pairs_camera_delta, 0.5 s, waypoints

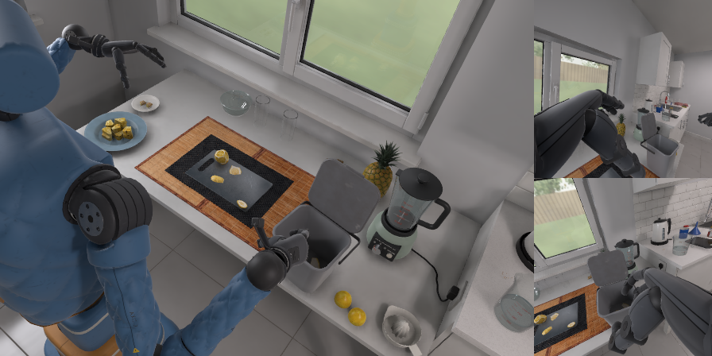R 31 147 989, -33 -3 94, 94 -7 33, 31, tips 17 13 113, 27 78 111, 6 44 74, -13 40 66. L -359 -304 1184, 55 83 9, -83 55 -4, 96, tips 17 13 122, 29 -106 123, 6 -107 125, -18 -107 121. Camera 1241, 10 -68 -73

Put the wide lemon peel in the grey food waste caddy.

R: position x=+14 y=-62 z=+126 rotation rx=-1.7 ry=-9.3 rz=-18.8 grip=-1 thumb thumb_x=+0 thumb_y=+0 thumb_z=-4 index index_x=+0 index_y=+1 index_z=-1 middle middle_x=+0 middle_y=+0 middle_z=+0 ring ring_x=+0 ring_y=+0 ring_z=+0 | L: position x=-79 y=-32 z=-1 rotation rx=-0.1 ry=+0.1 rz=+0.2
